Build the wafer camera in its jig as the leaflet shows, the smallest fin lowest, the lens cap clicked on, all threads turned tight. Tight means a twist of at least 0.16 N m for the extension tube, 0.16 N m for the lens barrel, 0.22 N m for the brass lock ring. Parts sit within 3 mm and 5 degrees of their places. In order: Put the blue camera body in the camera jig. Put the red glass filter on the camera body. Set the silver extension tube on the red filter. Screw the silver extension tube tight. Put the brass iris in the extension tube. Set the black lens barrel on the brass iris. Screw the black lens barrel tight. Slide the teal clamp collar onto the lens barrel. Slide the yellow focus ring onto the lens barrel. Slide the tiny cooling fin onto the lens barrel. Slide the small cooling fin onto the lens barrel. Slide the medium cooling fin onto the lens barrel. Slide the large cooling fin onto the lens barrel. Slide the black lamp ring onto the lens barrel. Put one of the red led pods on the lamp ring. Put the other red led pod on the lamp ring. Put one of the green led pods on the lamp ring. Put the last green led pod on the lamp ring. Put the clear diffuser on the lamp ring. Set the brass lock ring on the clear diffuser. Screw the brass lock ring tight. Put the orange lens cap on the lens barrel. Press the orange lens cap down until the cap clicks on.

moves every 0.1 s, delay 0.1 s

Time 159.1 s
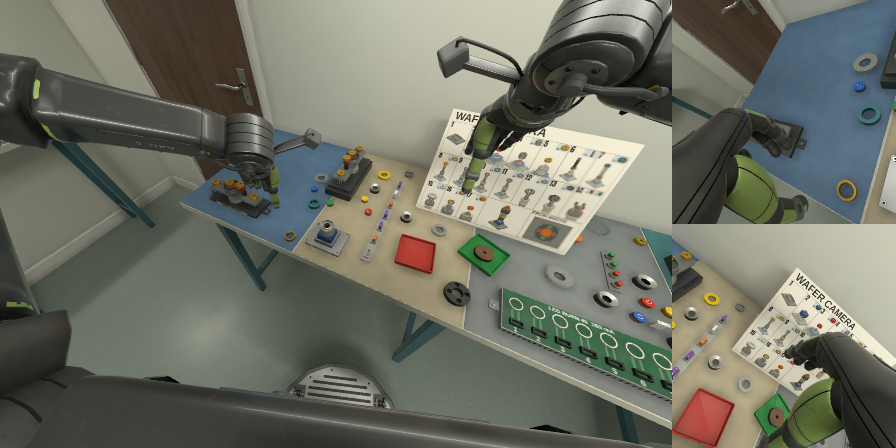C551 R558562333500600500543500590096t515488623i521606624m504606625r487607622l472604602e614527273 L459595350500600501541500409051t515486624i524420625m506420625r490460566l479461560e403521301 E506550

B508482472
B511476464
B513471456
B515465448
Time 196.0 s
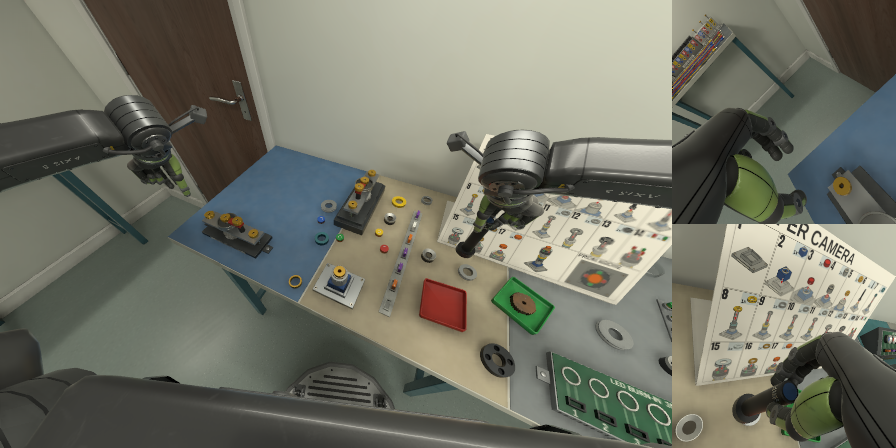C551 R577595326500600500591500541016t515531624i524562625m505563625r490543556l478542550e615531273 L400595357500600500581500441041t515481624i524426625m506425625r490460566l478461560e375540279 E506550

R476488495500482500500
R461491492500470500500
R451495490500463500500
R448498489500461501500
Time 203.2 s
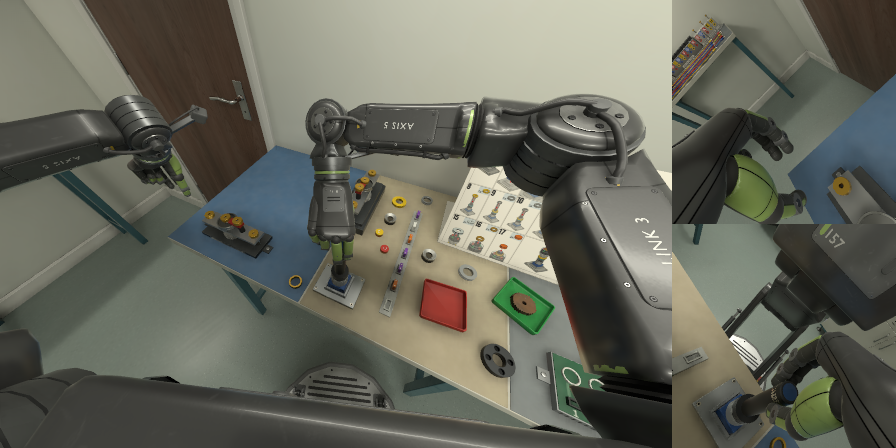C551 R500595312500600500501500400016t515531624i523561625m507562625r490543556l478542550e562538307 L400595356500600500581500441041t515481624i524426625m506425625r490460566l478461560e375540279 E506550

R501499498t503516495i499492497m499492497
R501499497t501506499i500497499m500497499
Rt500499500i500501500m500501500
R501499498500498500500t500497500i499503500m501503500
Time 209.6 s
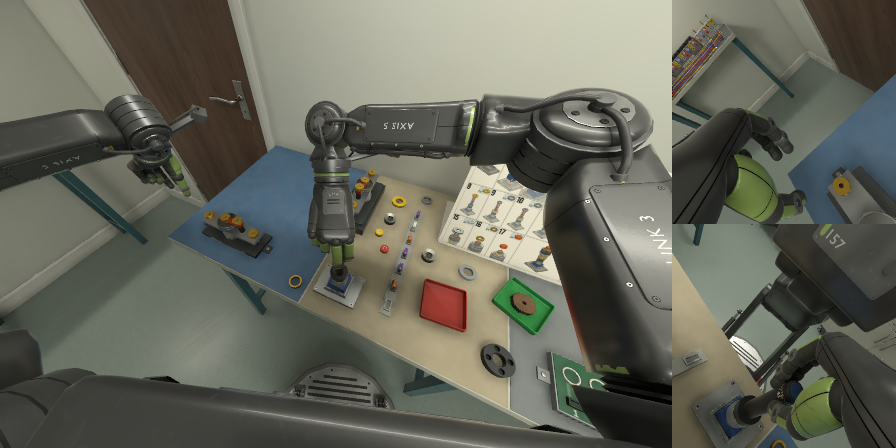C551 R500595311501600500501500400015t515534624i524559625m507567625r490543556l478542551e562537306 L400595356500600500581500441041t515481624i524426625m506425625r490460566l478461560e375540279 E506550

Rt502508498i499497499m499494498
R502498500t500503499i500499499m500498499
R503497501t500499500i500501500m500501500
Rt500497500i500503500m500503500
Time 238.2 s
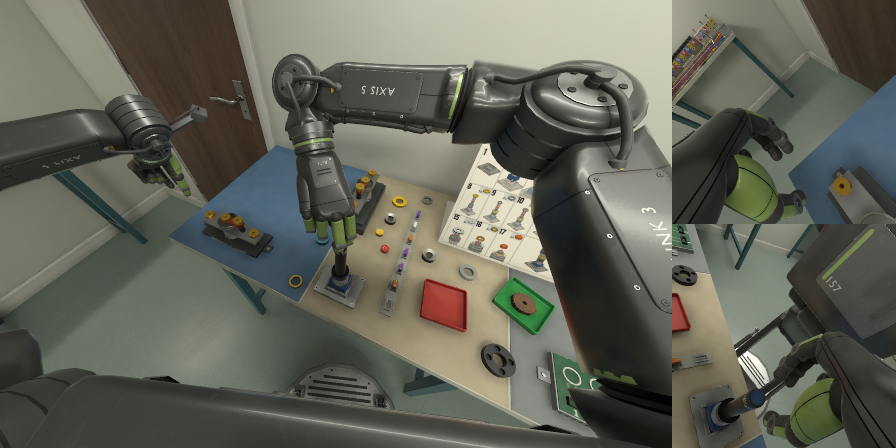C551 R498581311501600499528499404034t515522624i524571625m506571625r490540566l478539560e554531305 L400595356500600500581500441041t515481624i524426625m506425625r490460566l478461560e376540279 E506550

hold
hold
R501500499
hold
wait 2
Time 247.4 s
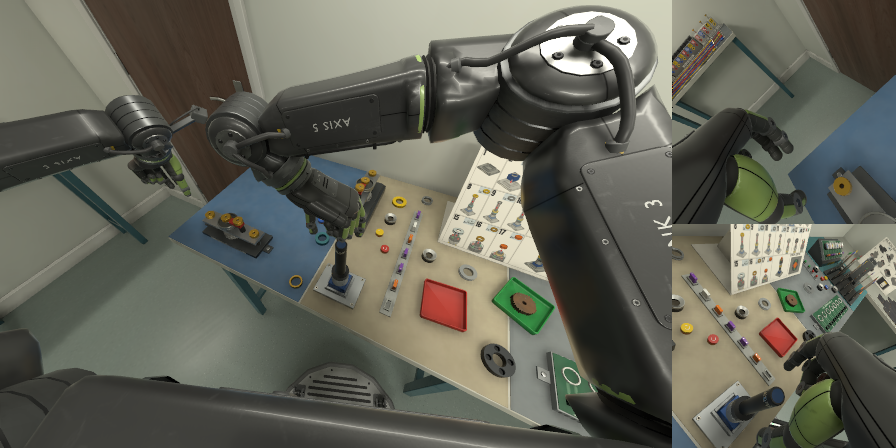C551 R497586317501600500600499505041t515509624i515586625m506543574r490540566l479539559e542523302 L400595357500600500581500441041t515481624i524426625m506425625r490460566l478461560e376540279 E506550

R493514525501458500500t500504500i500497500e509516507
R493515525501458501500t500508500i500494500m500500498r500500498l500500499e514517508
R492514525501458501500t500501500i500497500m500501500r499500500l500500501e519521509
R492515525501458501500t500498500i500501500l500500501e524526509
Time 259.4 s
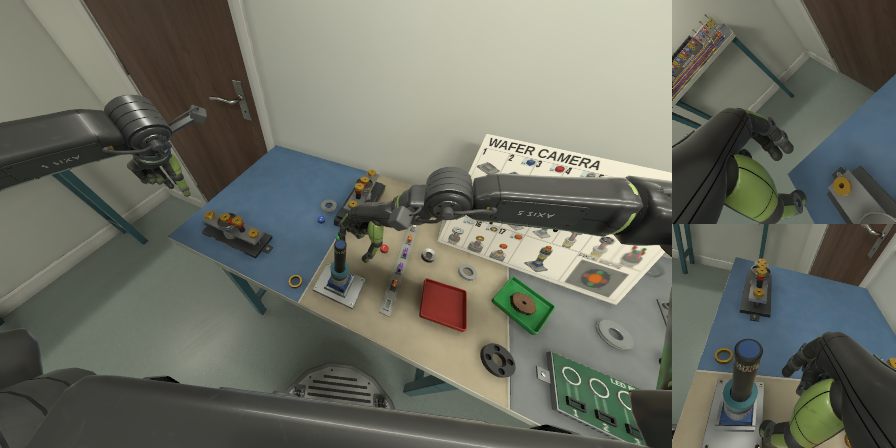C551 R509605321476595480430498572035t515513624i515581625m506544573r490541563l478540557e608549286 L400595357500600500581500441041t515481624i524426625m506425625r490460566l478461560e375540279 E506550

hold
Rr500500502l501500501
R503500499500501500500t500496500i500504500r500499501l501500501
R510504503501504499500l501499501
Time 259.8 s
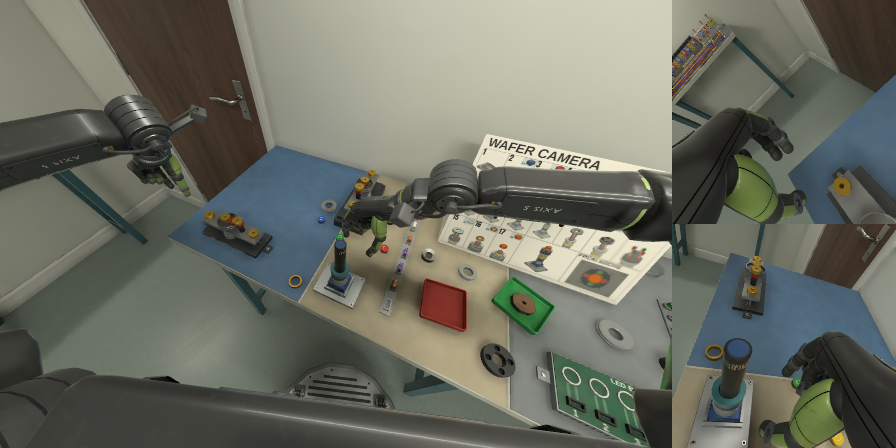C551 R510604322479596482430498572035t515513624i515581625m506544574r490541565l478540559e608548286 L400595357500600500581500441041t515481624i524426625m506425625r490460566l478461560e375540279 E506550

R520510509502508498500
R532516518502512497500
R541520526503516496500
R540520535504519495500
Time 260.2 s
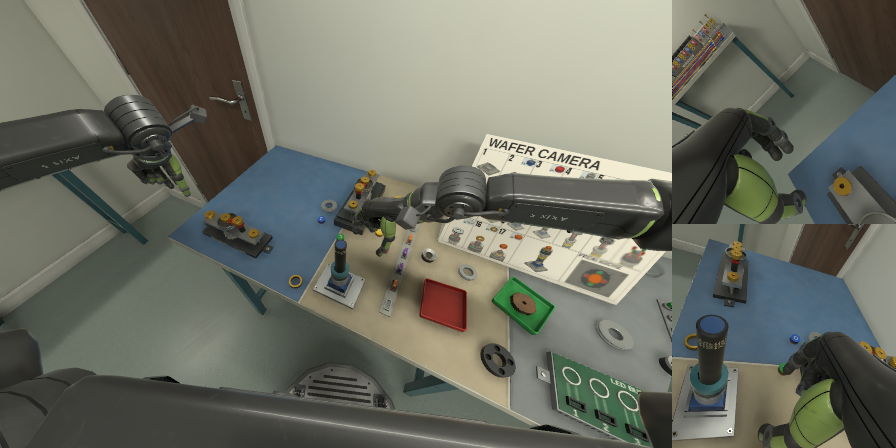C551 R521610329480597487441498581040t515509624i515585625m506544574r490540566l479539560e613551281 L400595357500600500581500441041t515481624i524426625m506425625r490460566l478461560e375540279 E506550

R535517543503519494500e499504502
R529513549503519494500e491503511
R524510554503519494500e486503516
R522510555502519494500e479504522
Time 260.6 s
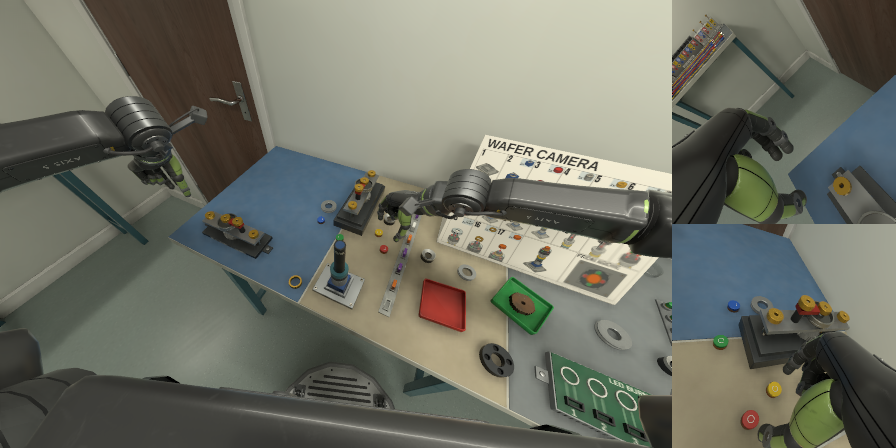C551 R536618348486599497466498594040t515509624i515585625m506544574r490540566l479539560e610554284 L400595357500600500581500441041t515481624i524426625m506425625r490460566l478461560e375540279 E506550

R522509555502519494500e475504525
R522508555502519493500
R521508553501519493500
R517507546501517495500
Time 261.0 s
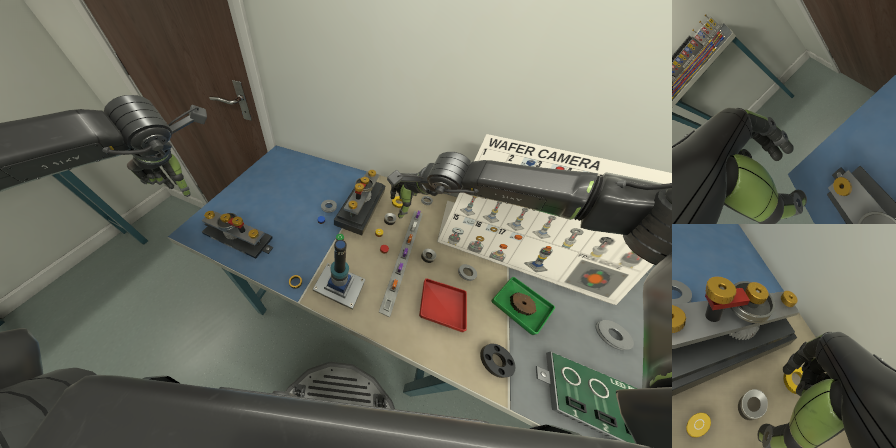C551 R545621370494600500491499600040t515509624i515585625m506544574r490540566l479539560e602554291 L400595356500600500581500441041t515481624i524426625m506425625r490460566l478461560e375540279 E506550

R513505536501513496500
R508502520501507497500
hold
hold
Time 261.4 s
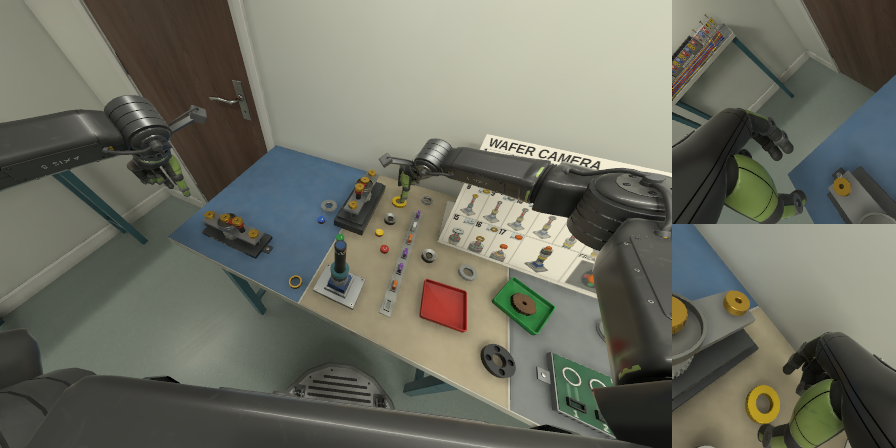C551 R552624385500600501510499600040t515509624i515585625m506544574r490540566l479539560e592557298 L400595356500600500581500441041t515481624i524426625m506425625r490460566l478461560e375540278 E506550

hold
hold
hold
R499499500
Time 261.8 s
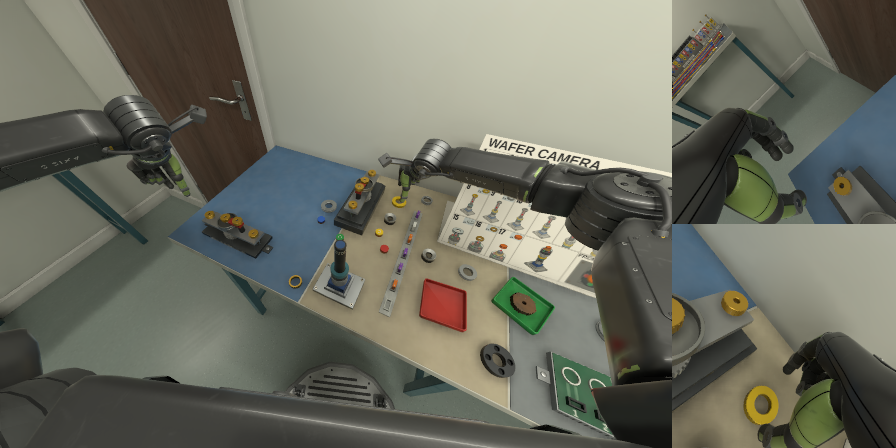C551 R551624385500600502510498600040t515509624i515585625m506544574r490540566l479539560e591557299 L400595356500600500581500441041t515481624i524426625m506425625r490460566l478461560e375540279 E506550

R499499500
hold
R501499499
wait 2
R503509497
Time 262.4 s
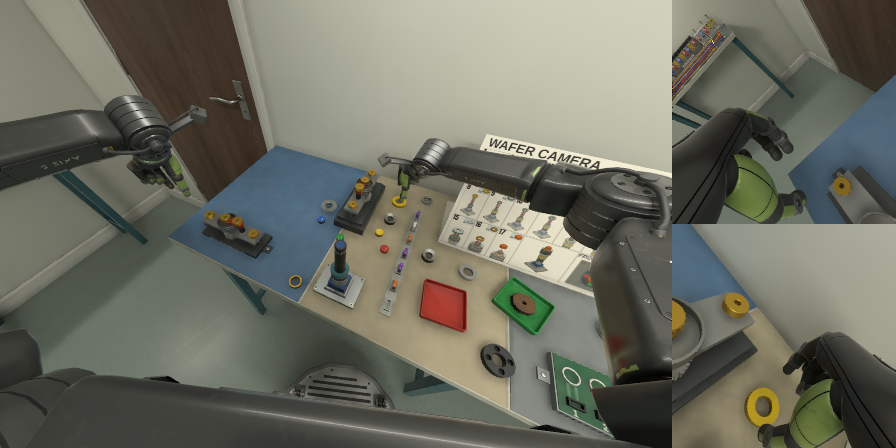C551 R551624386500600502510498600040t515509624i515585625m506544574r490540566l479539560e591557299 L400595356500600500581500441041t515481624i524426625m506425625r490460566l478461560e375540279 E506550

R505518496
R505520497
R502516499
R500513499
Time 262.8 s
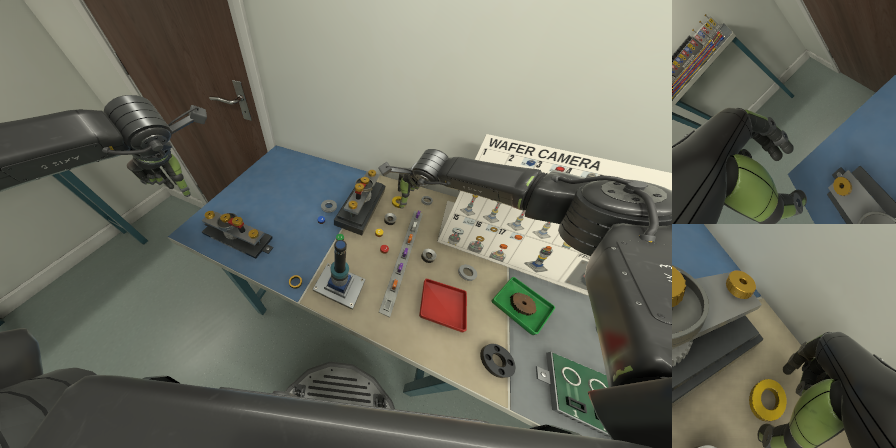C551 R553631385500600502510498600040t515509624i515585625m506544574r490540566l479539560e591560299 L400595356500600500581500441041t515481624i524426625m506425625r490460566l478461560e375540279 E506550

R500509499
R501506499
R501504498
R501502498
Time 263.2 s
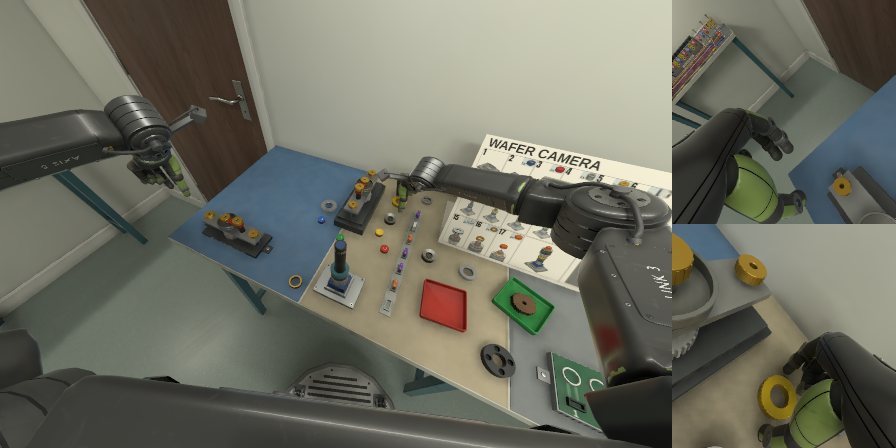C551 R552635385500600502510498600040t515509624i515585625m506544574r490540566l479539560e590563299 L400595356500600500581500441041t515481624i524426625m506425625r490460566l478461560e375540279 E506550

hold
hold
R501500499t500506500i500495500
R501499499
Ri500495500
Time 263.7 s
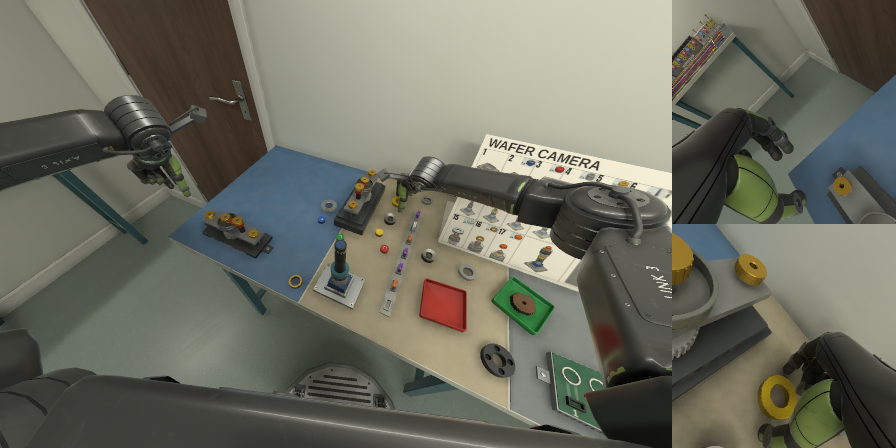C551 R552635385500600501510499600038t515510624i515582625m506544574r490540566l479539560e590563299 L400595356500600500581500441041t515481624i524426625m506425625r490460566l478461560e375540279 E506550

Ri500495500
Rt500504500i500495500
Rt500499500i500495500
Ri500495500
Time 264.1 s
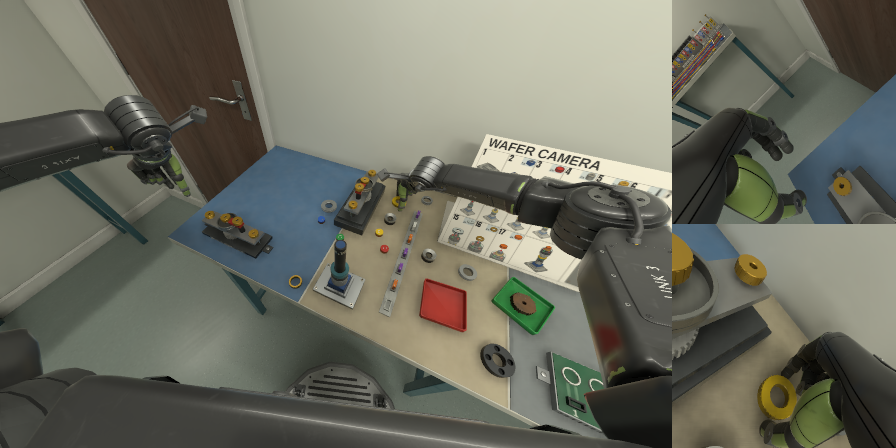C551 R552635385500600502510498600032t515514624i515576625m506544574r490540566l479539560e590562299 L400595356500600500581500441041t515481624i524426625m506425625r490460566l478461560e375540279 E506550

Ri500495500
R501499498i500495500
Ri500495500
Ri500495500
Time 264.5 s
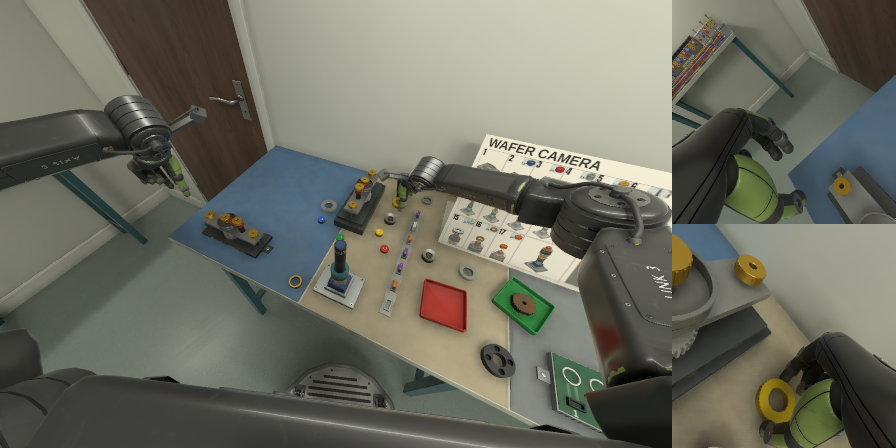C551 R552635385500600502510498600030t515513624i515572625m506544574r490540566l479539560e590562299 L400595356500600500581500441041t515481624i524426625m506425625r490460566l478461560e375540279 E506550

Rt500503500i500498500
Rt501510499i501493498m500500499r500501499l500501499
Rt501516498i502489497m500500497r500500497l500500497
Rt501516498i502486496l501500497
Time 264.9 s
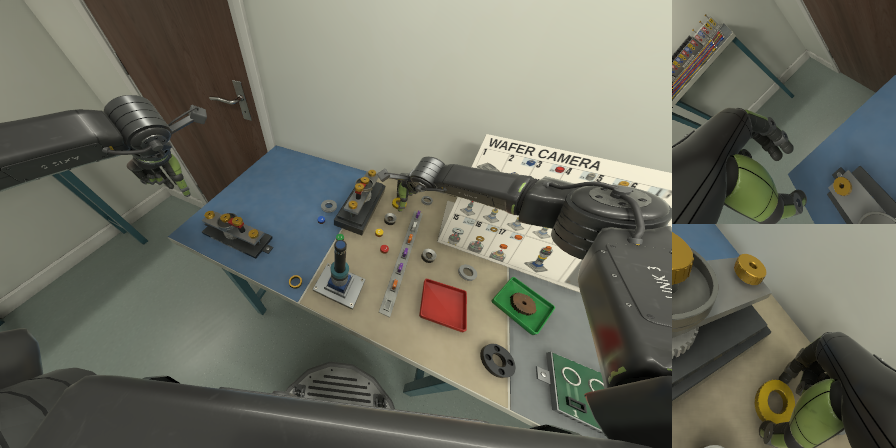C551 R552635385501600502510498600028t515514624i515569625m506544574r490540565l479539559e590562299 L400595356500600500581500441041t515481624i524426625m506425625r490460566l478461560e375540279 E506550

R501499498t501516498i502485496m500500497r500500497l501500497
Rm500500497r500500497l501501497
Rm500500497r500500497
R501499499m500500497r500500497l500500498
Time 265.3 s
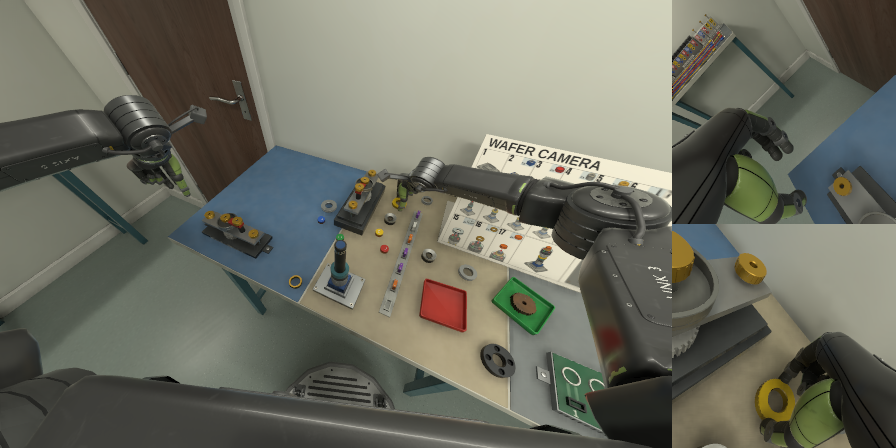C551 R552635385500600502510498600027t515515624i516569625m506544570r490540561l479540555e591562299 L400595356500600500581500441041t515481624i524426625m506425625r490460566l478461560e375540279 E506550

Rm500500497r500500497l500500498
R500494498
R499485496500499500500m500500497r500501498l500501498
R494476487500496501500
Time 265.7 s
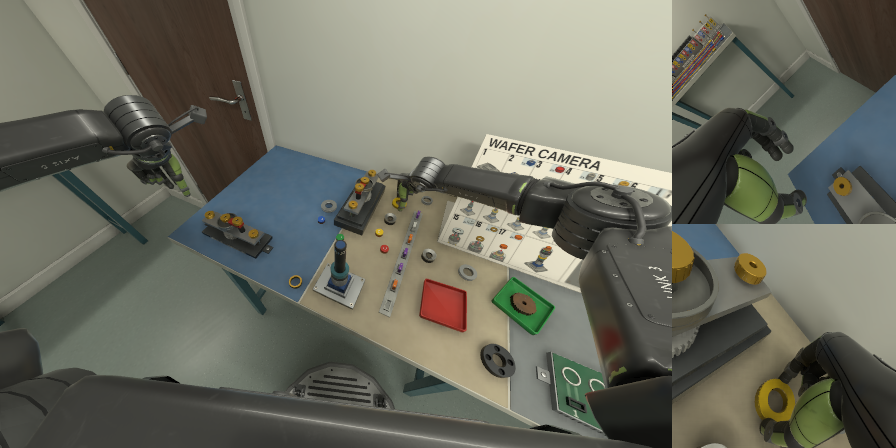C551 R552634385501600502510498600027t515515624i516569625m506544566r490540559l479540553e591562299 L400595356500600500581500441041t515481624i524426625m506425625r490460566l478461560e375540279 E506550

R485470473500492501500
R478467462500490500500m500501498r499501499l500501499
R474466457500488500500
R473467455500487500500
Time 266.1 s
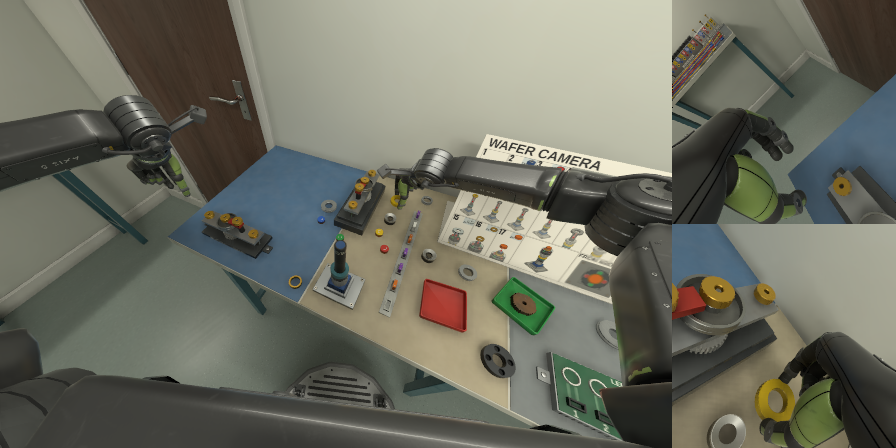C551 R546623375500600502500498600027t515515624i516569625m506544564r490541557l479541552e597555295 L400595356500600500581500441041t515481624i524426625m506425625r490460566l478461560e375540279 E506550

R473469455500487500500r500501499
R473469455499487500500e508481492
R472469455499487500500e504479494
R472468454499487500500
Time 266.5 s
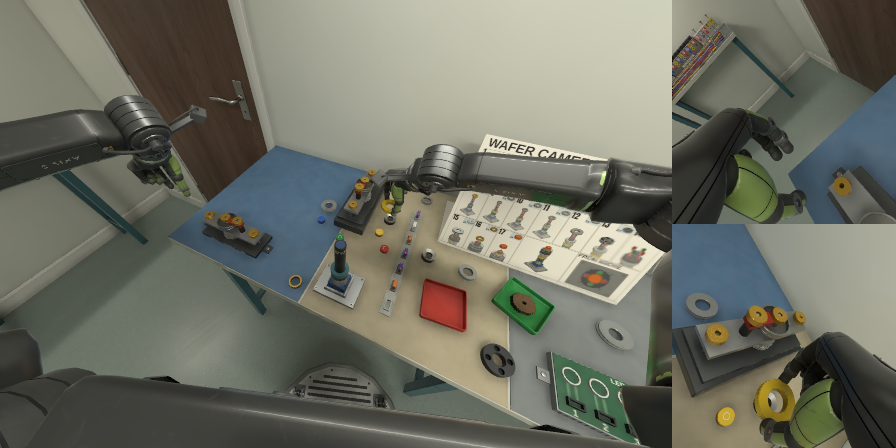C551 R532607354500600502478498598027t515515624i516569625m506545563r490542556l478542551e603545290 L400595356500600500581500441041t515481624i524426625m506425625r490460566l478461560e375540279 E506550

R472468454499488500500
R473468455499488500500
R473469455499487500500
R472469455500487500500
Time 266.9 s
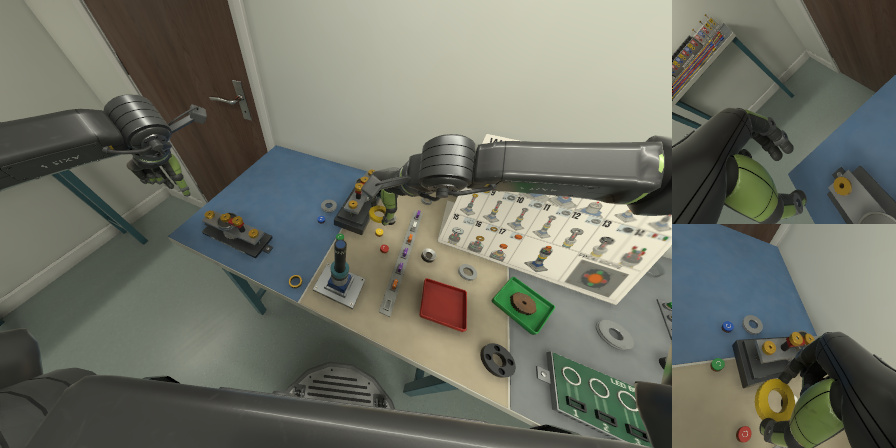C551 R520594335499600502461498592027t515515624i516569625m506545563r490542556l478542551e603537289 L400595357500600500581500441041t515481624i524426625m506425625r490460566l478461560e375540279 E506550

R472470455500487500500
R477479460499489500500e490482502
R484494471499492500500e491491504
R491503483499496501500e494498504
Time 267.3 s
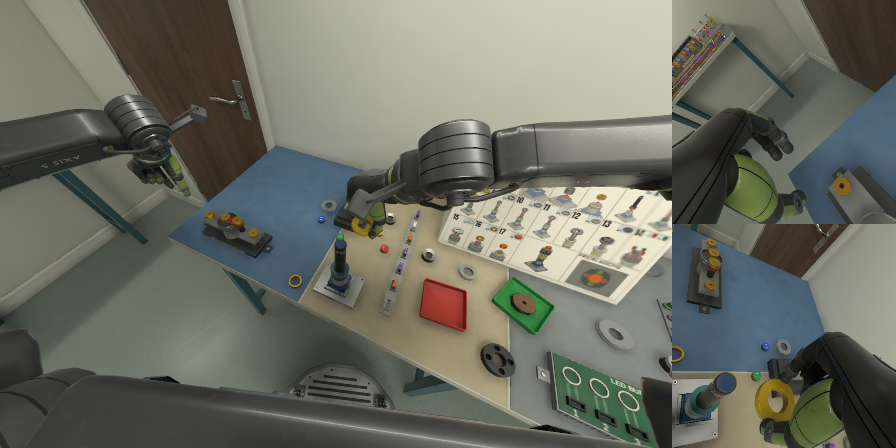C551 R509584318500600502446498584027t515515624i516569625m506545563r490542556l478542551e599530290 L400595357500600500581500441041t515481624i524426625m506425625r490460566l478461560e375540279 E506550

R497503493
R500500498
hold
hold
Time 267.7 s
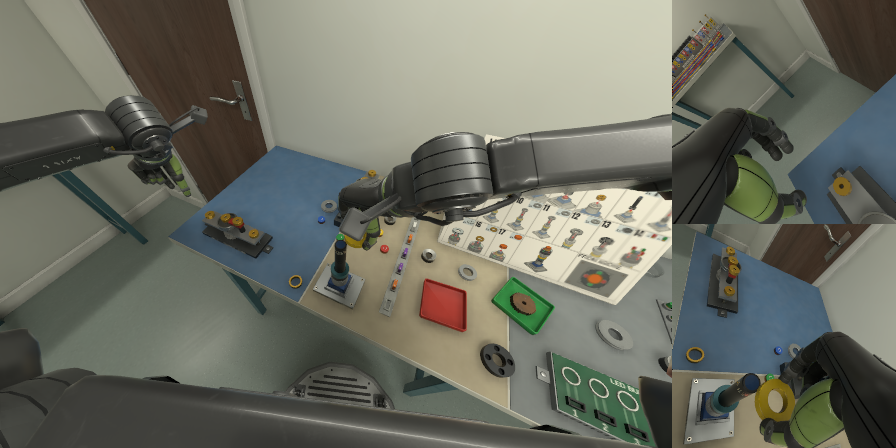C551 R507585315499600501444498583027t515515624i516569625m506545563r490542556l478542551e598530290 L400595357500600500581500441041t515481624i524426625m506425625r490460566l478461560e375540279 E506550

R492501499498500504500
R485503499495500508500
R486505498494500508500
R491505496496500506500
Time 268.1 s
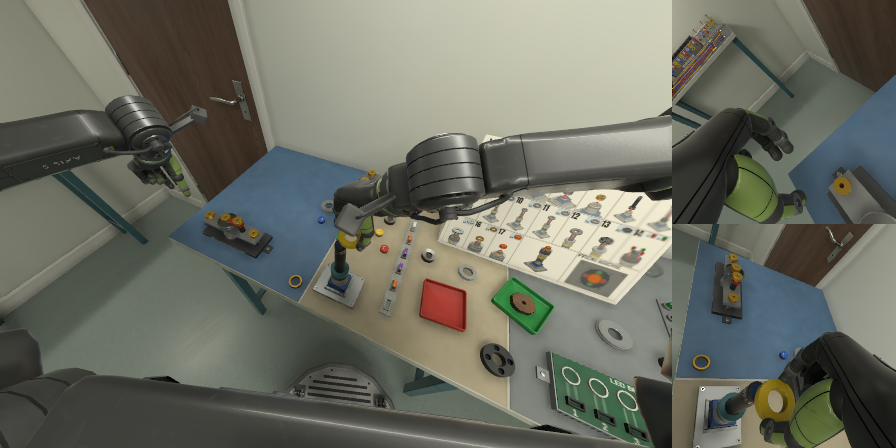C551 R503586315493600498444498583027t515515624i516569625m506545563r490542556l478542551e597532292 L400595357500600500581500441041t515481624i524426625m506425625r490460566l478461560e375540279 E506550

R496504495498500504500
R498503495
R499502496501500500500
R498501497502500498500
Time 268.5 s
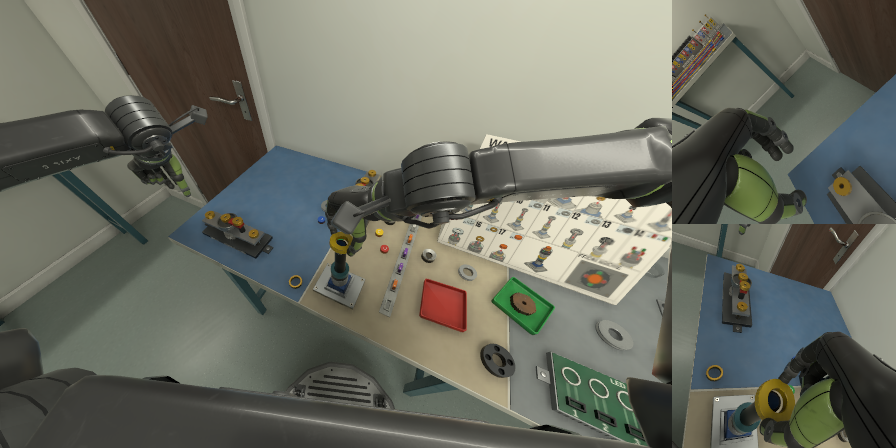C551 R500589313487599494444498583027t515515624i516569625m506545563r490542556l478542551e597536293 L400595357500600500581500441041t515481624i524426625m506425625r490460566l478461560e375540279 E506550

R499501498503500495500
R499502498504500494500
R500501498503500496500
hold
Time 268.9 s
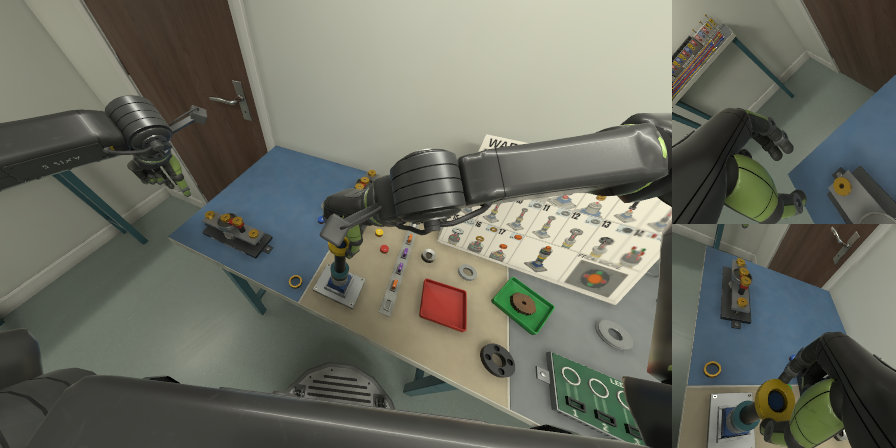C551 R499590313494600498444498583027t515515624i515569625m506545563r490542556l478542551e593533295 L400595357500600500581500441041t515481624i524426625m506425625r490460566l478461560e375540279 E506550

hold
hold
hold
R501502499499500501500
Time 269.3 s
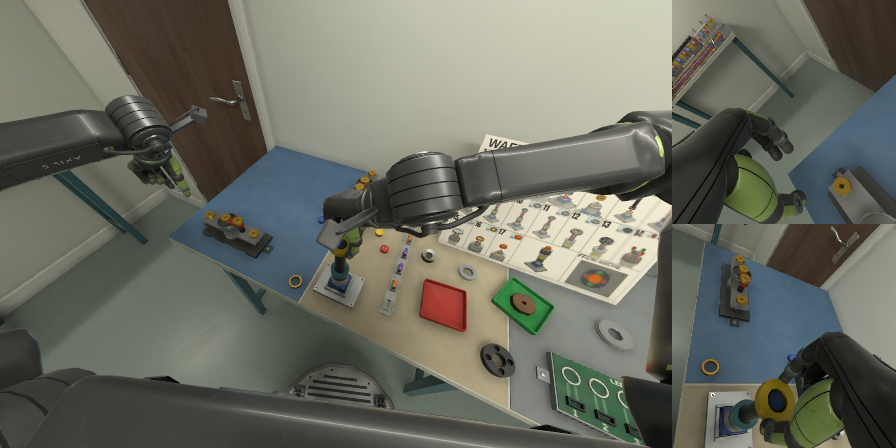C551 R500590313494600499444498583027t515515624i515569625m506545563r490542556l478542551e593533295 L400595357500600500581500441041t515481624i524426625m506425625r490460566l478461560e375540279 E506550

R501505499498500503500
R502508500496500506500
R503510500495500508500
R503512500494500509500
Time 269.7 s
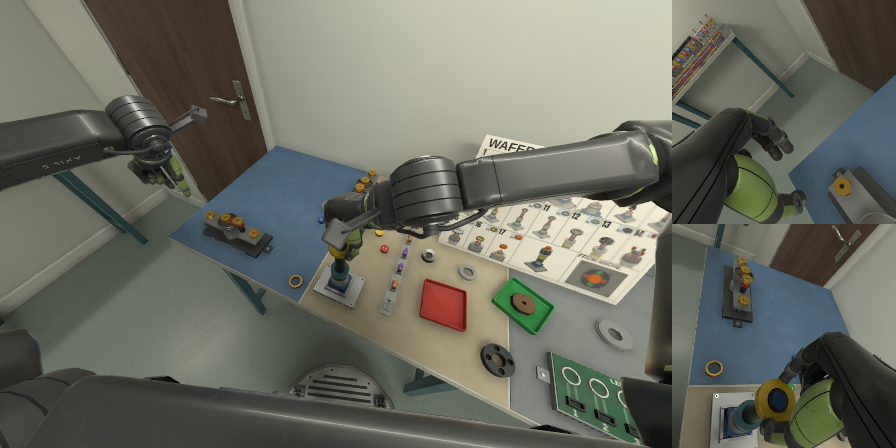C551 R500592313488599494444498583027t515515624i515569625m506545563r490542556l478542551e597539294 L400595357500600500581500441041t515481624i524426625m506425625r490460566l478461560e376540279 E506550

R502513500493500510500
R502514500493500511500
R503515500493500512500
R503516500492500512500
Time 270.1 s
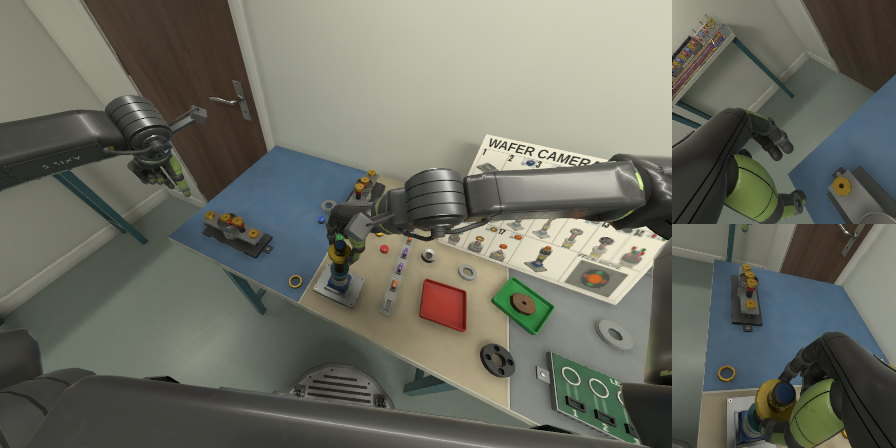C551 R500598313476596486444498583027t515515624i515569625m506545563r490542556l478542551e601546292 L400595357500600500581500441041t515481624i524426625m506425625r490460566l478461560e375540279 E506550

R502517500492499511500
R502518499495499508500
R501518499497500505500
R501514499
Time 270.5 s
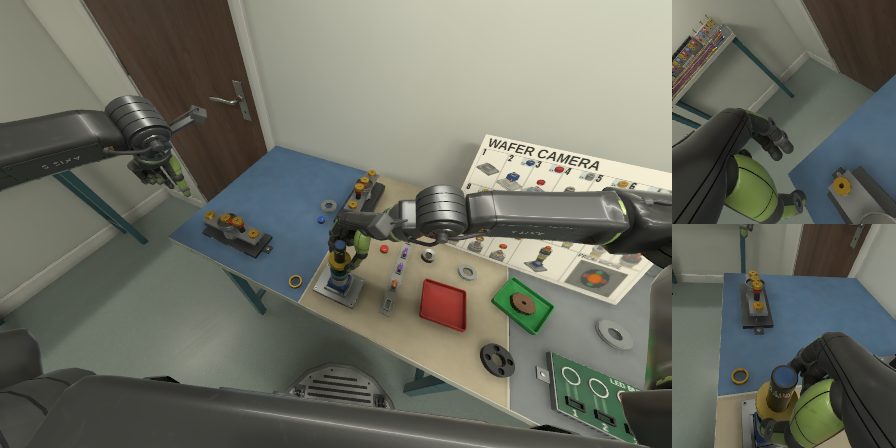C551 R500606313461589475443498582027t515515624i515569625m506545563r490542556l478542551e607557287 L400595357500600500581500441041t515481624i524426625m506425625r490460566l478461560e375540279 E506550

R500509498
R500506498
R500506498
R501504499
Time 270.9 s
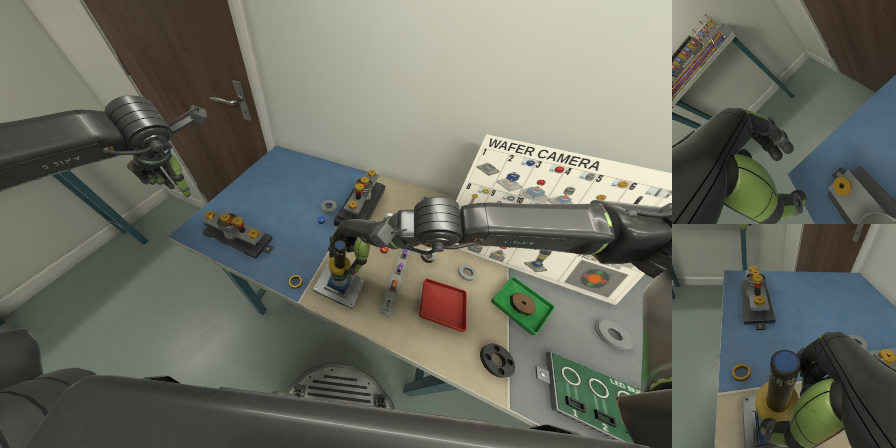C551 R500610313460588475444498583027t515515624i515569625m506545563r490542556l478542551e607560287 L400595357500600500581500441041t515481624i524426625m506425625r490460566l478461560e375540279 E506550

R501503499
hold
Rt502516498i502486497r500501500
hold
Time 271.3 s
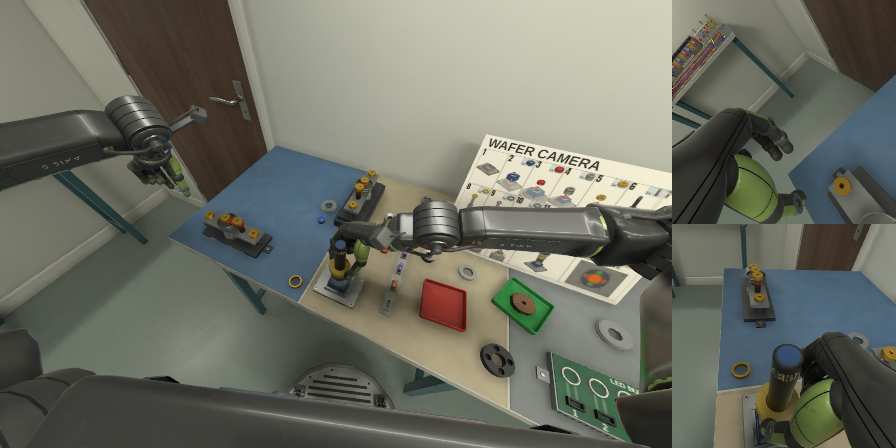C551 R500612313460588475444498583027t515515624i515569625m506545563r490542556l478542551e607560287 L400595357500600500581500441041t515481624i524426625m506425625r490460566l478461560e375540279 E506550

hold
Rt500508499i500493498
Rt499500500i500499500r500499500
Rt500497500i500502500
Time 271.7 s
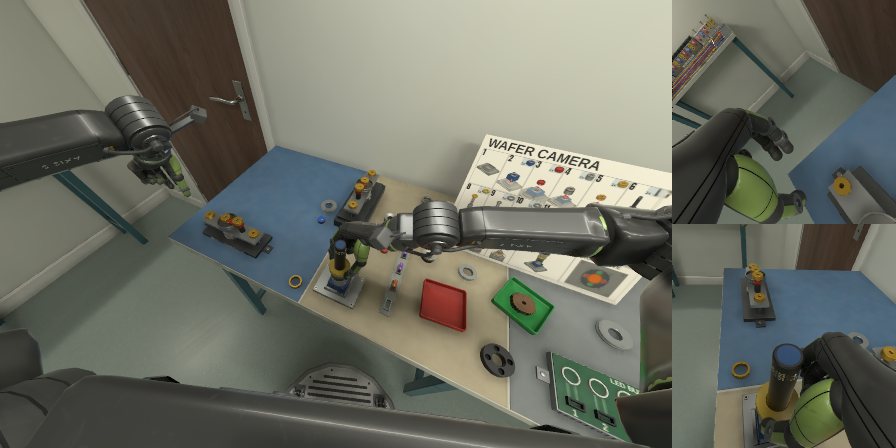C551 R500612313460588475444498583028t515515624i515570625m506545563r490543556l478542551e607560287 L400595357500600500581500441041t515481624i524426625m506425625r490460566l478461560e375540279 E506550

Rt500495500i501504500
Rt500491500i500513500m500499503r500499502l500499501
Rt500494500m500499506r500498503l501497503
Rt500501500r500499506l500498505
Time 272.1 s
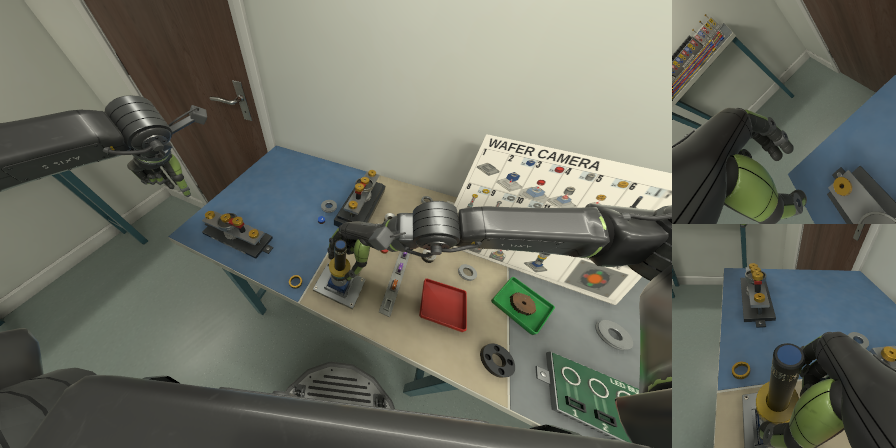C551 R500612313460588475444498583035t515510624i516575626m506544563r490541557l478541551e607560287 L400595357500600500581500441041t515481624i524426625m506425625r490460566l478461560e375540279 E506550

Rt500503500m500500506l500499503
Rt500503500m500500506r500500503l500500502
Rr500500502l501500502
Rr500500502
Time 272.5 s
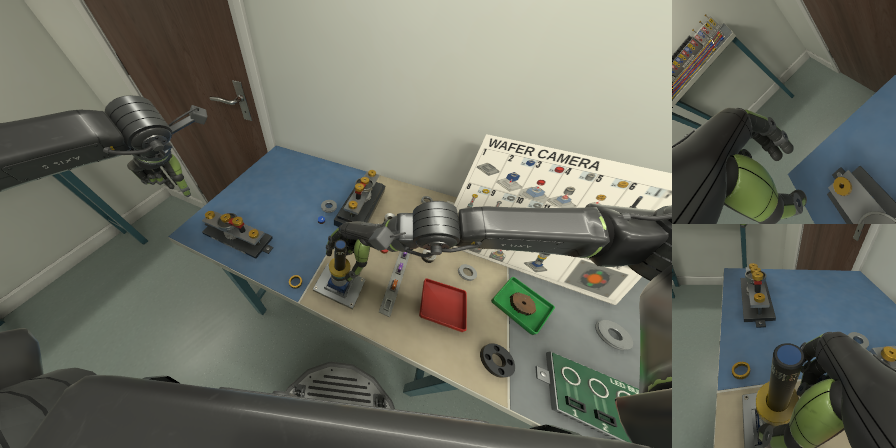C551 R500612313460588475444498583039t515510624i515583626m506543573r490540563l478539556e607560287 L400595357500600500581500441041t515481624i524426625m506425625r490460566l478461560e375540279 E506550

Rr500500502
R502497500r500500502l500500502e499494501
R506494503r500500502
R511489506501500498500l500500502
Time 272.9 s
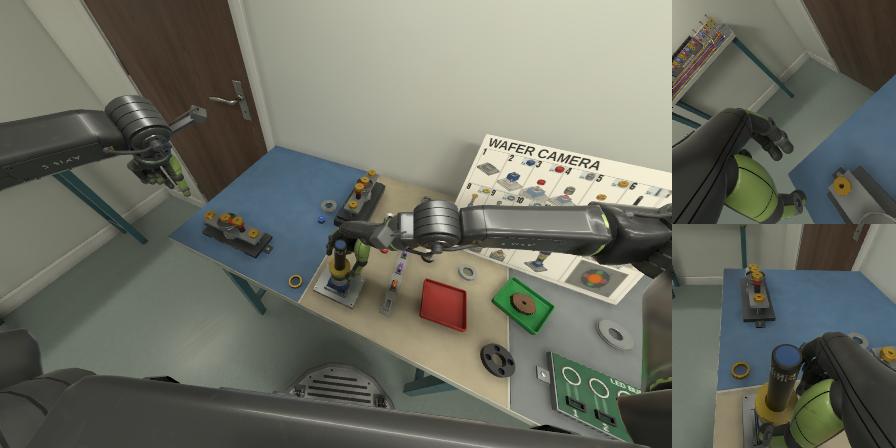C551 R501611314460588475444498583039t515510624i515583626m506544574r490540565l479539559e607558287 L400595357500600500581500441041t515481624i524426625m506425625r490460566l478461560e375540279 E506550

R516485509503500495500
R520481512506500492500
R523478514509500488500
R519481511508500489500
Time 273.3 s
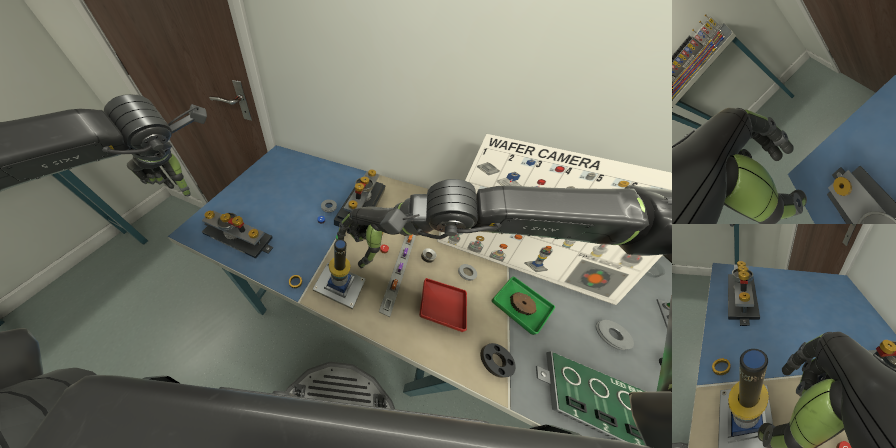C551 R508604319469593480444498583039t515510624i515583626m506544574r490540566l479539560e609552285 L400595357500600500581500441041t515481624i524426625m506425625r490460566l478461560e375540279 E506550

R509490505504500494500
hold
hold
hold
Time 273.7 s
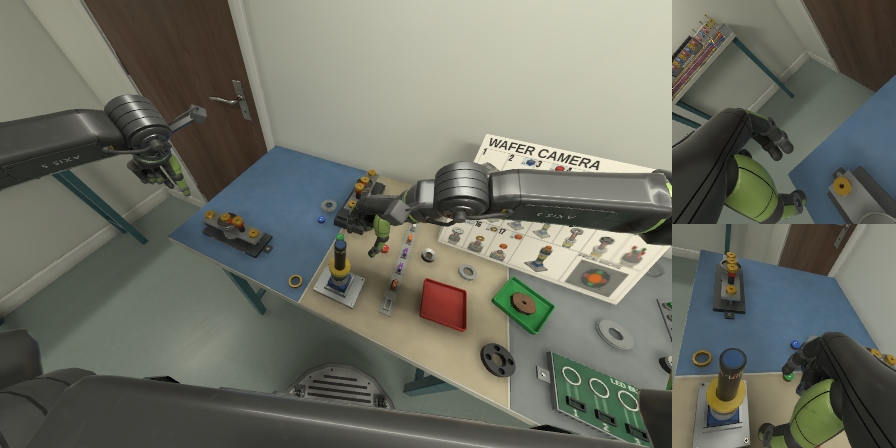C551 R512601321476596486444499583039t515510624i515583626m506544574r490540566l479539560e610547284 L400595357500600500581500441041t515481624i524426625m506425625r490460566l478461560e375540279 E506550

R516489503503501499500t500502500i500498500
R530481510505504498500t500507500i500493500m500500499r500500499l500500499
R533486524505515496500t500502500i500498500m500500501r499500500l501500500
R529498538503528493500t500507499i500493499m500500499r500500499l500500499
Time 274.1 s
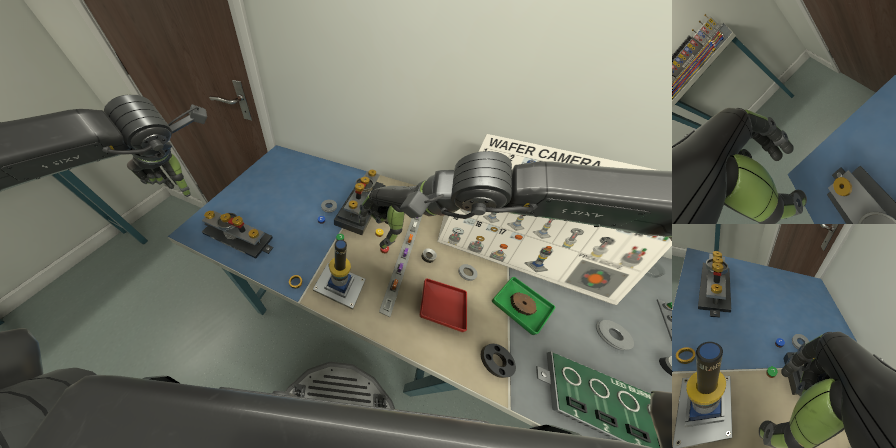C551 R521596327478597493452496588032t515514624i515579626m506544574r490540566l479539559e614545279 L400594357500600500581500441041t515481624i524426625m506425625r490460566l478461560e375540279 E506550

R527504548502536492500t500501500i500501500m500500501r500500501l500500501e485492516
R528505552501538491500i500501500
R529505553500539491500t500498500
R529505553499540491500t500499500
